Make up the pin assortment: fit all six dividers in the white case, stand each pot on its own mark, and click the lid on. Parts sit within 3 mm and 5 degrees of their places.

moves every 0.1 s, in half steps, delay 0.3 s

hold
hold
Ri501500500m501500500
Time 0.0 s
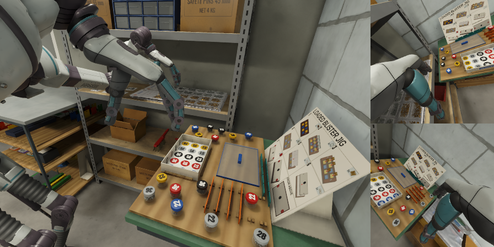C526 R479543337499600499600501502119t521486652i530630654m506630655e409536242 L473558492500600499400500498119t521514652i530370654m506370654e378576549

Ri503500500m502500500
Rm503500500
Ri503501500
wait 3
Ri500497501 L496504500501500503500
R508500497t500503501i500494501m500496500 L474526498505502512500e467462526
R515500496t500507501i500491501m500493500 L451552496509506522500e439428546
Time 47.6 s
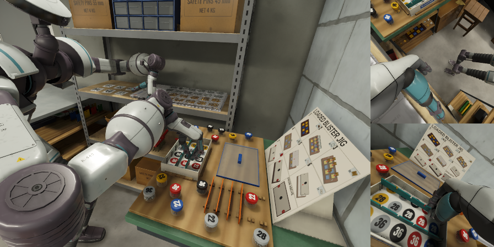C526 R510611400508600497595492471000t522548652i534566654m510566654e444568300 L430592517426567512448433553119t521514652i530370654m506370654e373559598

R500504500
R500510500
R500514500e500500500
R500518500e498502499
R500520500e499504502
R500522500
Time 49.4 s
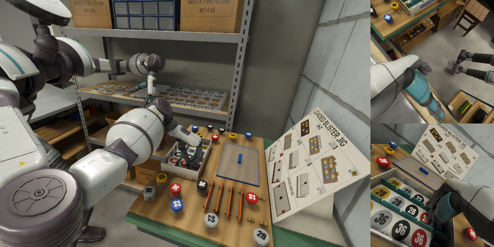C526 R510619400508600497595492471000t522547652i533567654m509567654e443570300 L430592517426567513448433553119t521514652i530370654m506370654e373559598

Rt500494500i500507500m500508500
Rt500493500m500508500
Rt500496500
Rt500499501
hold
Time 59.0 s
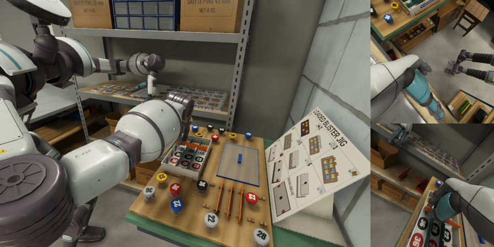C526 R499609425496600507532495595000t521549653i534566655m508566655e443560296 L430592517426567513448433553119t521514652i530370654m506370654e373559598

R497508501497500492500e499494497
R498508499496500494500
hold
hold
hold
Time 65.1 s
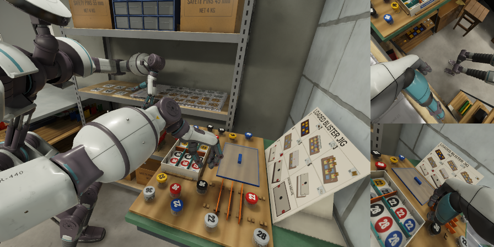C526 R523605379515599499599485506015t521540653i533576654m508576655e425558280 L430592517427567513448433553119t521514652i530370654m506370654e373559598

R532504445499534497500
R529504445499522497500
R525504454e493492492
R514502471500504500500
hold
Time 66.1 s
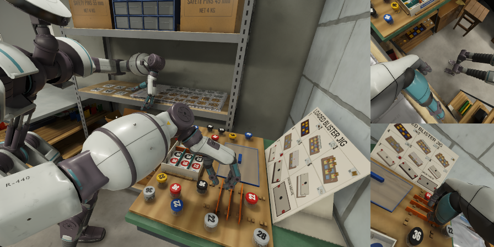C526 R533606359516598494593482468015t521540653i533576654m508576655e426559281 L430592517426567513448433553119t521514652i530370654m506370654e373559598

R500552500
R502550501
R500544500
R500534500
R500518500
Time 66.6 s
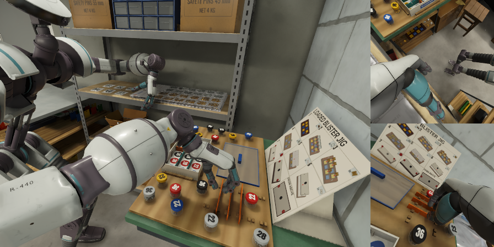C526 R533612359516598494593483468014t521540653i533575654m509575654e425562281 L430592517426567513448433553119t521514652i530370654m506370654e373559598

hold
hold
hold
Rt500503500i500497500m500497500
Rt500505500i500496500m500496500
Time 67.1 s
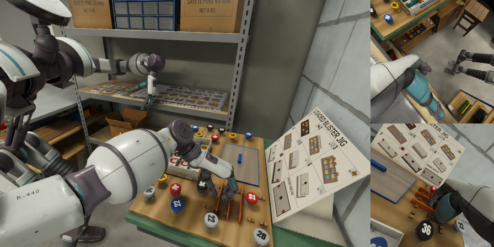C526 R534619359517598494593482468014t521540653i533575654m509575654e425565282 L430592517426567513448433553119t521514652i530370654m506370654e373559598

Rt500505500i500496500
Rt500505500i500495500m500496500
Rt500505500i500495500m500496500
Rt500504500i500495500m500496500
Ri500495500m500495500
Rt500505498i500498499m499499499
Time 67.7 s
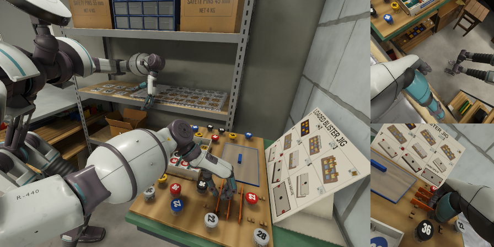C526 R534619359517598494593482468005t521545653i533571655m509571654e425565282 L430592517426567513448433553119t521514652i530370654m506370654e373559598

Rt501514495i499494497m499495497
Rt502522491i498491495m499492495
Rt503523491i497489495m499490495
hold
hold
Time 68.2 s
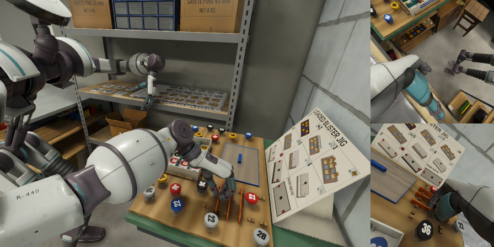C526 R534619359517598494593482468000t521548653i534567655m509568654e425565282 L430592517426567513448433553119t521514652i530370654m506370654e373559598

R500474500e502484496
R499446502500498500500e504472496
R498420504500496500500e504466493
R493420510499490502500e503470495
R487434521499478502500e493472487
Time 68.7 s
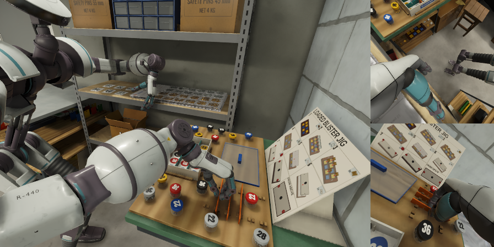C526 R533618359516598494593483468000t521550653i533567654m509568654e425564282 L430592517426567513448433553119t521514652i530370654m506370654e373559598

R481458533501468503500
R477480538500462504500
R478492540500460504500
R478498540500458504500
R478500540502458505500
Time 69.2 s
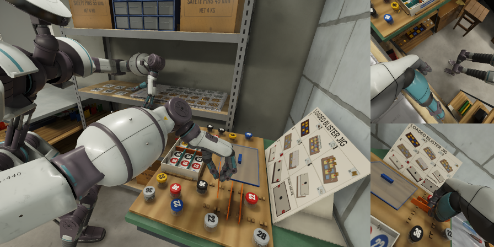C526 R531601363516599496597483481000t521550653i533567654m509568654e424557279 L430592517426567512448433553119t521514652i530370654m506370654e373559598

R476500539502458505500
R478502540502458505500e493488492
R478502540501458503500
R478500540501458503500
R477502542502460505500
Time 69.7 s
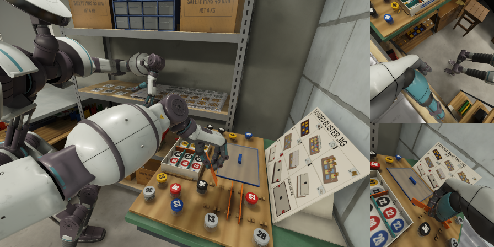C526 R525600373513599501598487516000t521550653i533567654m509568654e422555277 L430592517426567512448433553119t521514652i530370654m506370654e373559598

R477502542502460505500
R477502542502458505500
R478502540500458504500
R479500541500458504500
R479500541502460505500e521496515
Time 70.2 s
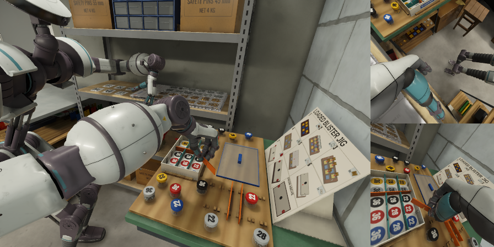C526 R520600384509599505586490549000t521550653i533567654m509568654e422554277 L430592517426567513448433553119t521514652i530370654m506370654e373559598

R478500540502460505500
R477502542499458506500
R477502542499458506500
R479504543500460504500
R475510546500464504500
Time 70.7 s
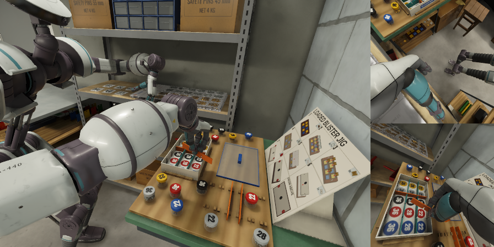C526 R514600394503600507564492577000t521550653i533567654m509568654e427553281 L430592517426567513448433553119t521514652i530370654m506370654e373559598

R473516549500470504500
R478522540501482503500e521510521
R486528524
R493520510500498500500
hold
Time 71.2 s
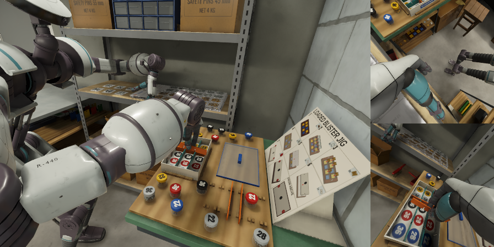C526 R508602406497600507536495593000t521550653i533567654m509568654e435557288 L430592517426567513448433553119t521514652i530370654m506370654e373559598

hold
hold
R501506498503500499500
R499512497506500496500
R499518497
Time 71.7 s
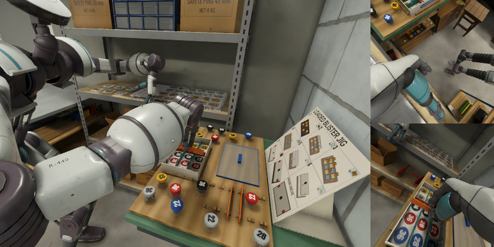C526 R506606409497600507532495595000t521550653i533567654m509568654e436558289 L430592517426567513448433553119t521514652i530370654m506370654e373559598

R499518497
R503512499
R507506499
hold
hold
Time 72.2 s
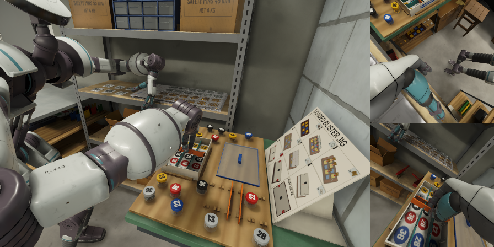C526 R506609409498600510532491594000t521550653i533567654m509568654e434560288 L430592517426567513448433553119t521514652i530370654m506370654e373558598

R498502499499500497500
R498504499499500493500
R497506501497500492500
R497506501497500492500
R499502502498500495500
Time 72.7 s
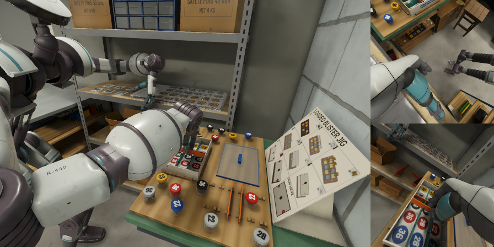C526 R507610409499600509532491594000t521550653i533567654m509568654e434560288 L430592517426567513448433553119t521514652i530370654m506370654e373559598

hold
R501500498
hold
hold
R500502500
R500506500t502521492m499490495
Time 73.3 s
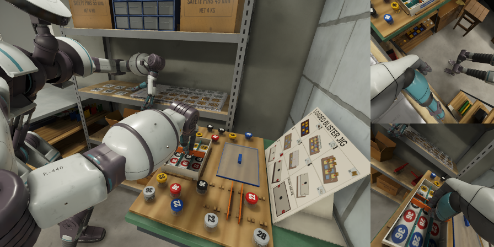C526 R507610409504600508532491594000t521550653i533567654m509568654e434561288 L430592517426567513448433553119t521514652i530370654m506370654e373559598

R500512500
R500516500
R500520500
R500520500
R500522500
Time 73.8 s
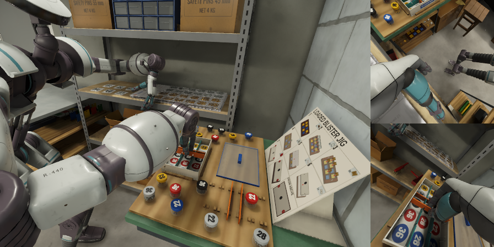C526 R506612409504600508532491594000t521550653i533567654m509568654e433561288 L430592517426567513448433553119t521514652i530370654m506370654e373559598

R500522500500502500500
R500518500e502500501
R500514500
hold
hold
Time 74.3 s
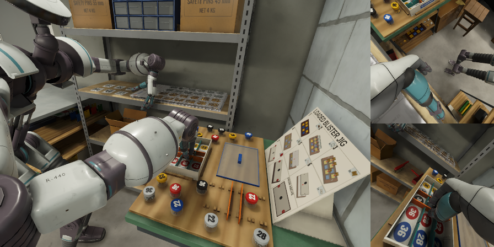C526 R506617409504600508532491594000t521550653i533567654m509568654e433563288 L430592517426567513448433553119t521514652i530370654m506370654e373559598

hold
Rt502516494i498491497m499492496
Rt501505498i499497499m500497499
Rt500499500i500501500m500501500
hold
R500502500i500501500m500501500
Rt500499500i500501500m500501500
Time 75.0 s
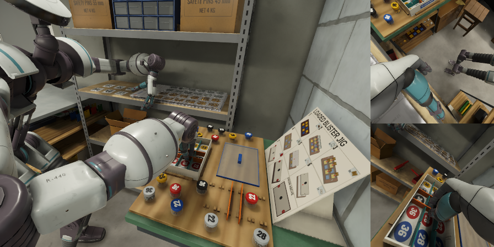C526 R506618409504600508532491594000t521549653i533567654m509568654e433563288 L430592517426567513448433553119t521514652i530370654m506370654e373559598

Rt500497500i500503500m500503500
Rt500493500i500507500m500507500
Ri500506500m500506500
hold
hold
hold
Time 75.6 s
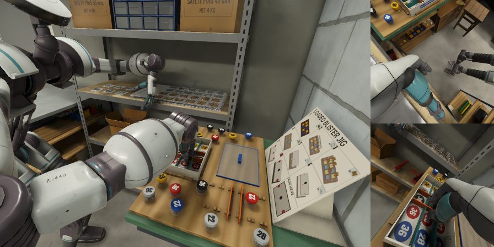C526 R506619409504600508532491594006t521545653i533572654m509572654e433563288 L430592517426567513448433553119t521514652i530370654m506370654e373559598

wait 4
R500496500
R500474500
R501450498
R507430490500502500500
R513430479500508500500
R523450467500520500500e486470479
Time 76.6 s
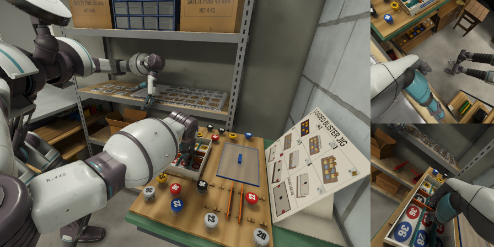C526 R506617409504600508532491594015t521541653i533576654m509576654e433563288 L430592517426567513448433553119t521514652i530370654m506370654e373559598

R529474459501532498500
R529494454501538498500
R528498458501540498500
R526500462502540496500
R528502462502540496500
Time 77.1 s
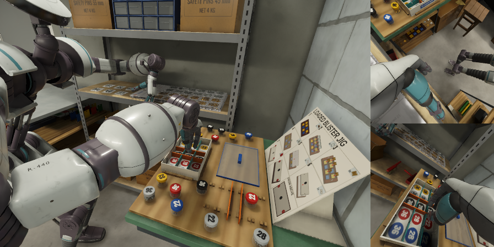C526 R511604403505600507544491589015t521541653i533576654m509576654e431556284 L430592517426567512448433553119t521514652i530370654m506370654e373559598

R526504462502540496500
R527504460502540496500
R527504460502540496500e488498492
R526502462499538497500
R526502462499538497500
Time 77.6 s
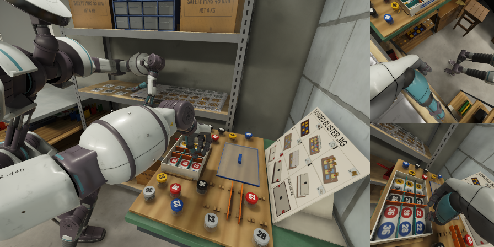C526 R517604392509599506572489569015t521541653i533576654m509576654e425556280 L430592517426567512448433553119t521514652i530370654m506370654e373559598

R528502462501540498500
R528504462502540496500
R526504462500540496500
R526504462499540497500
R526502462501540498500e511504510
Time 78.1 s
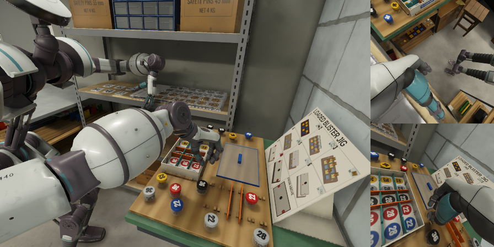C526 R524604382513599503590487541015t521541653i533576654m509576654e423557279 L430592517426567512448433553119t521514652i530370654m506370654e373559598

R527504464501540498500e513506511
R527504464499540497500e514506512
R528504462499540497500
R529502461499540497500
R529504459501538498500
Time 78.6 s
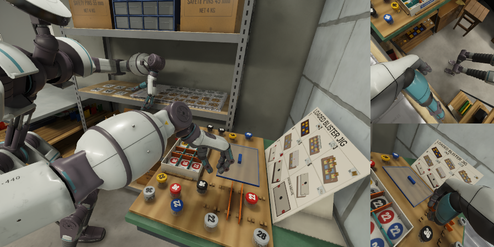C526 R531605372515599500599485507015t521541653i533576654m509576654e424559280 L430592517427567513448433553119t521514652i530370654m506370654e373559598

R531506455501534498500
R532506453498524499500
R528504458498514499500
R517500475
hold
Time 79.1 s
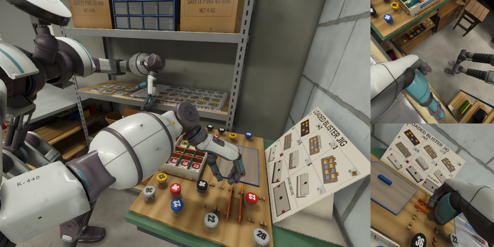C526 R538606362516599496595483474015t521541653i533576654m509576654e428561283 L430592517426567513448433553119t521514652i530370654m506370654e373559598

hold
hold
hold
R502520501t501501500e500500500
R502540501t501504499i500498499m500499499e499508502
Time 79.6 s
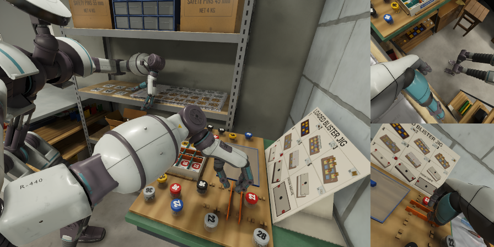C526 R542606356516598494593483468015t521541653i533576654m509576654e428561283 L430592517426567513448433553119t521514652i530370654m506370654e373559598

R500552500t501500500i501500500m500501500e496516500
R500550500t500503499i500499500m500499500e496518503
R500544500t501506498i500497499m499497499
R500532500t501511497i499495498m499495498
R497520501t501509498i499496499
